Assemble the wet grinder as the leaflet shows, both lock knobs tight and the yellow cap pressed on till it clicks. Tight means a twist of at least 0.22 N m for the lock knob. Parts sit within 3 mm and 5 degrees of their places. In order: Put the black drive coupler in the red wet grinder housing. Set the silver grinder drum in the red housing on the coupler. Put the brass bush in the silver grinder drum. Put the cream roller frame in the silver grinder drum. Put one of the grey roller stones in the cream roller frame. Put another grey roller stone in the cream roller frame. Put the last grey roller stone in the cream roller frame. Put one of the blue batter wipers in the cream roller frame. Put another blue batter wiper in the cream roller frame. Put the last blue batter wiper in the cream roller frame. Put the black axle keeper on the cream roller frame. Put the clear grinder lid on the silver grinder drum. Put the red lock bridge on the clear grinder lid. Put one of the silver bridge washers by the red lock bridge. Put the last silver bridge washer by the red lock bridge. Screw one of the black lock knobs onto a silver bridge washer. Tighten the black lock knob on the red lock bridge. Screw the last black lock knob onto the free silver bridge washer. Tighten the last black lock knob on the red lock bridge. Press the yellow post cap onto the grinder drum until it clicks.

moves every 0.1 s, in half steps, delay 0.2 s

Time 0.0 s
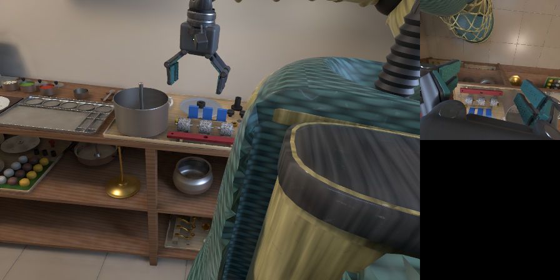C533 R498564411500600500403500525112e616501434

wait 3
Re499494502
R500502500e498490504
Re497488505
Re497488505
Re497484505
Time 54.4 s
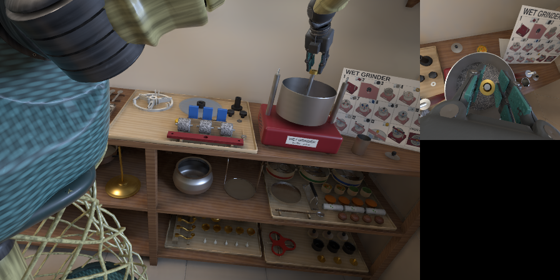C533 R610567501534585539581495441030e576464372

R498552499
R498560499
R498562499
R497562501
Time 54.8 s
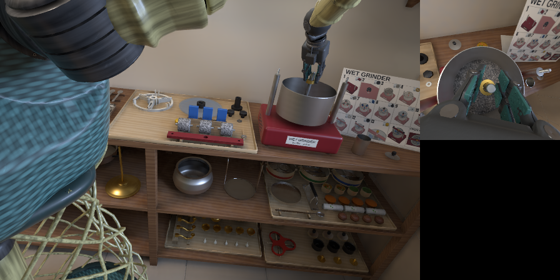C533 R610578501534586539580495441030e577468375

R497560501
R498560499
R498558499
R498556499
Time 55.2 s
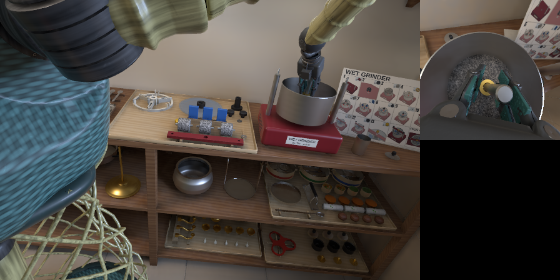C533 R610592501534586539580495441030e578474380

R497544501
R498532499
R498520499
R498516499
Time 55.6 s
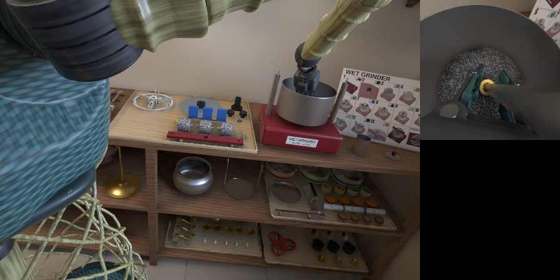C533 R610603501534586539580495441030e579480383

R497510501
R497506501
hold
hold
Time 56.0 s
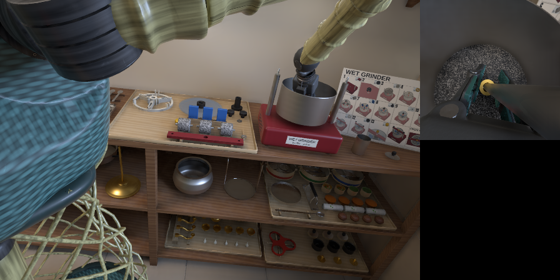C533 R610606501534585539580495441030e579483385

R498498499500498500510
hold
hold
hold
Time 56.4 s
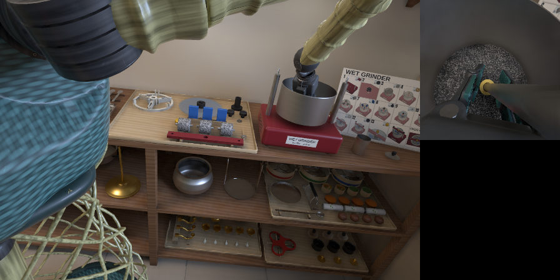C533 R610606501534585539581495442040e579483385

R499496502
R499484502
R498466499
R498436499500502500500
R498414499
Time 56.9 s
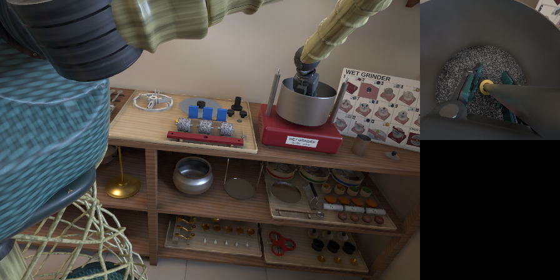C533 R610604501534585539581495442040e579482384

R500398500
R499394502
R496392503
R492394503
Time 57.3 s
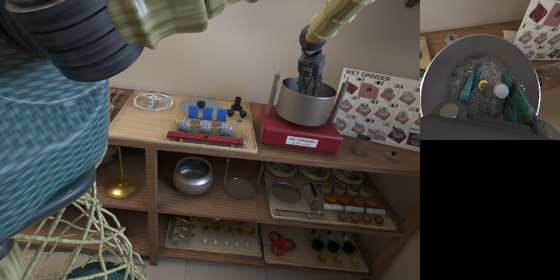C533 R610585501534585539580495441040e578473379

R476404508496502503500
R455420518496504505497
R428452529493506505500
R410482534490508506500
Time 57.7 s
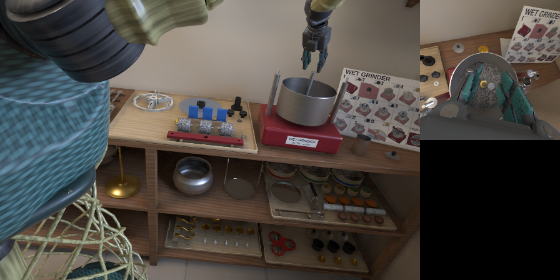C533 R606563502533586538580496440040e575463373

R399504538490510506500
R399516538492510507497
R400524536491508509500
R403530535491508509500
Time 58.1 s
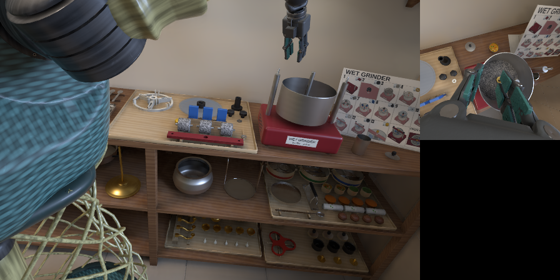C533 R587560509531590531576496435035e568456382

R404534538491508509500
R404538538491508509500
R405540534493508510500
R406542532494508508500
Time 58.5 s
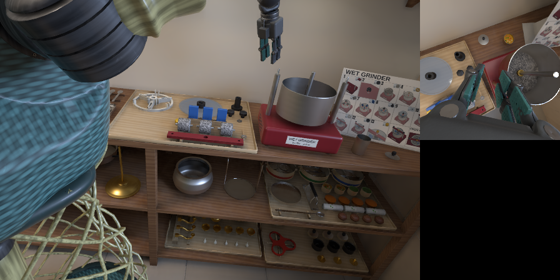C533 R566567518527594523572496431034e562456397

R408544533493508510500
R407542535493508510500
R405542534493508510500
R405542534494508508500
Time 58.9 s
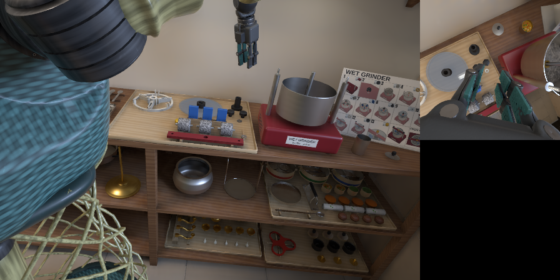C533 R546576525522596516568497427034e555460412

R406544532493508510500
R408542533493508510496
R407544535493508510500
R407542535496508509500
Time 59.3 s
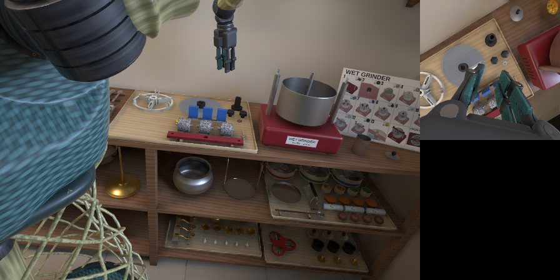C533 R525586533516598510563497423034e547466427

R408544533496508509500
R405542534495508511500
R405542534495510511500
R408542533495508511500
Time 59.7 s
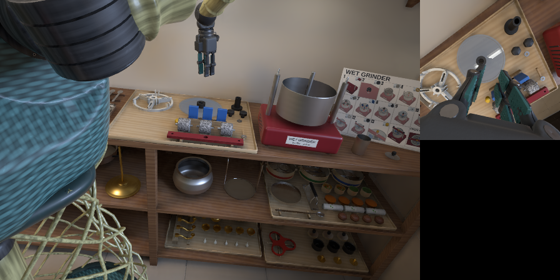C533 R505595541509599504558498419030e538476440

R405542534495508511500
R407542535496508509500
R407544535496508509500
R408544533497508512500
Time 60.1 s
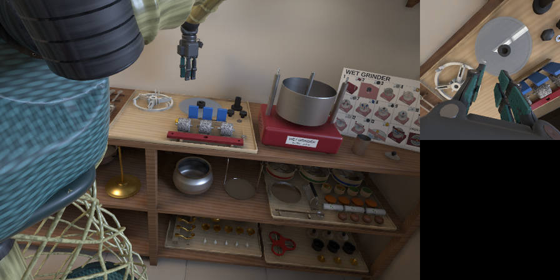C533 R484605548501600499553499415030e527487451

R414548529497508510500
R425554526498508508500e448556533
R446556520499504506500e459552525
R467554513500502504500e472544515
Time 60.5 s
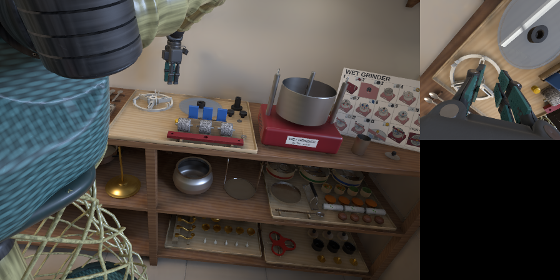C533 R465615555494600496548499412030e516501461

R487544505501502503500e487536509
R496534500
R497520501
R497514501
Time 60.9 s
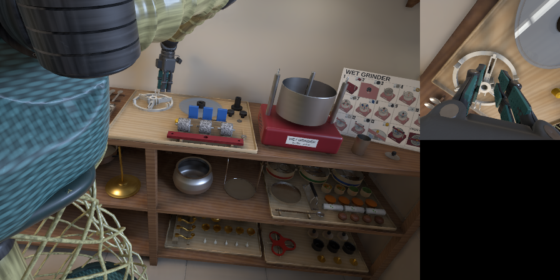C533 R459626558491599495546500411030e509511465

R498510499500500500500
R501508498
hold
R500500500
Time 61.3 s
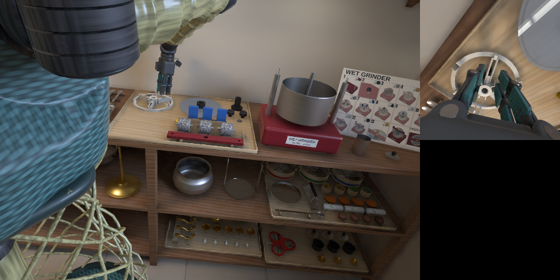C533 R458629558491599495546500411030e508514465

R500498500
hold
hold
R499512502
R501524503500502500500
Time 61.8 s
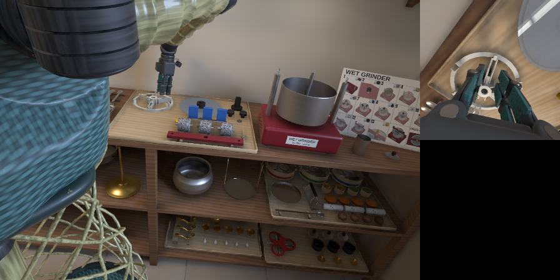C533 R459629558491599495546500411030e508514465

R499532502
R502532501
R501528498
R500518500
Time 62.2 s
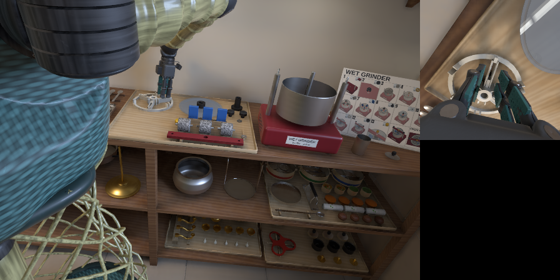C533 R459634559491599495545500411030e507517466

R500512500
R500510500
R500508500
hold
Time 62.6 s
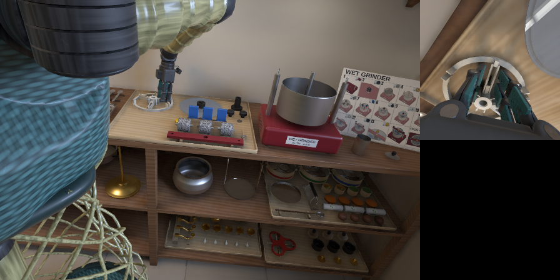C533 R459638558491599495545500411030e506521466

R498502499
R498500499500500500470
hold
hold
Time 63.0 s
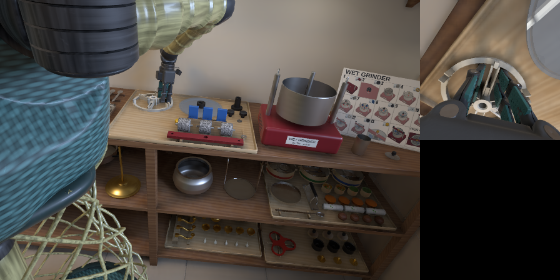C533 R459640558491599495545500411030e506522466

hold
hold
hold
R500484500
R503464499
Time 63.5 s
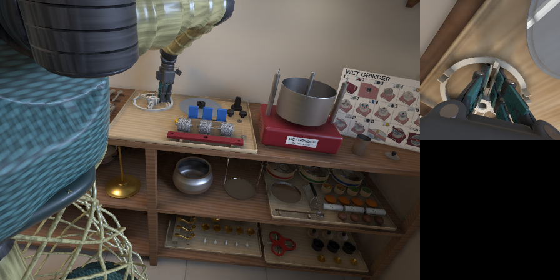C533 R459640558491599495545500411015e506522466

R516440494
R530424488499498502500
R553418483499494502500
R569426478499494502500
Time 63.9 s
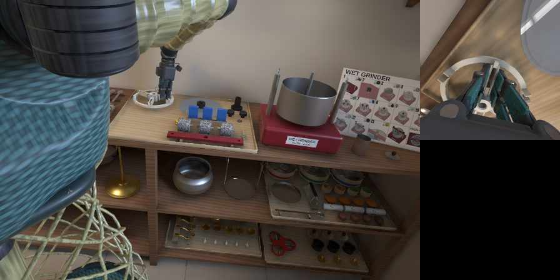C533 R460633558491600496545500411015e509516465

R580434472497494501500e561446465
R584440470497492501500e560450463
R585440472500492500500
R584440470500492500500
